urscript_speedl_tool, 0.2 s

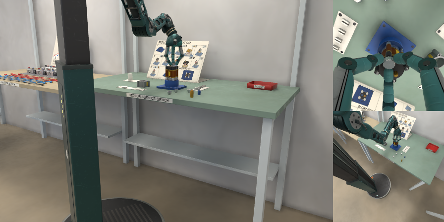R 41 162 1646, 0 100 1, -89 -1 45, 21, tips 0 -18 151, 16 9 152, -17 10 152. Base. Camera 1166, 0 26 96, 100 0 0

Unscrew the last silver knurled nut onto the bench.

speedl(in_tool([0.000, 0.001, 0.007, 0.01, 0.00, 0.23]), a=5)
rq_move(221)
set_thumb([0.000, -0.004, 0.004])
set_index([0.007, 0.004, 0.005])
set_middle([-0.002, -0.001, 0.001])
set_base([0.000, 0.000, 0.00])
